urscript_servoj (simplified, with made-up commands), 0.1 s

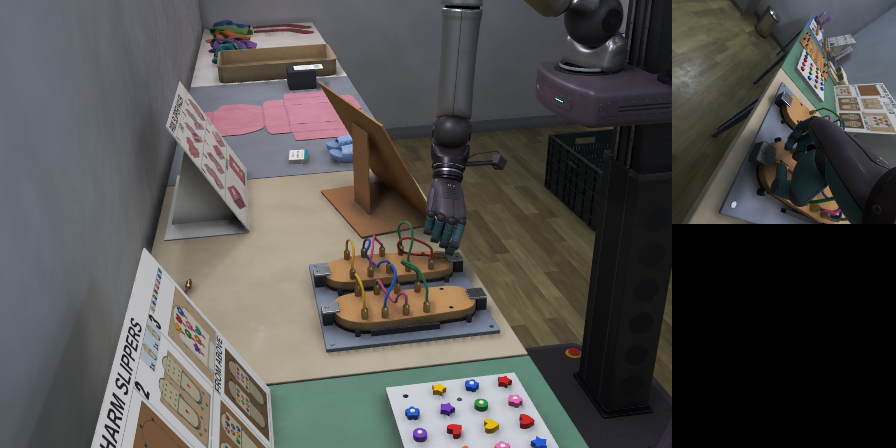R joints -16 62 4 112 -55 -32 -15, 430 228 51, 22 -2 -98, 9 100 -1, 12, tips 17 28 106, 17 66 107, 6 43 75, -10 40 66, -22 39 59. Torso joints 825. Base. Camera 764 1444 689, -9 -90 -42, -99 12 -4
servoj([-0.2805, 1.0823, 0.0671, 1.9475, -0.9669, -0.5585, -0.2674])
rq_move(223)
set_thumb([0.017, 0.028, 0.106])
set_index([0.017, 0.066, 0.107])
set_middle([0.006, 0.043, 0.075])
set_ring([-0.010, 0.040, 0.066])
set_little([-0.022, 0.039, 0.059])
set_torso([0.825])
set_base([0.000, 0.000, 0.0000])

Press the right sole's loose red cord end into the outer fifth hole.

servoj([-0.1867, 1.1402, 0.1296, 1.8362, -1.2408, -0.4838, -0.0507])
set_thumb([0.017, 0.027, 0.106])
set_ring([-0.010, 0.040, 0.065])
set_base([0.000, 0.000, -0.0001])
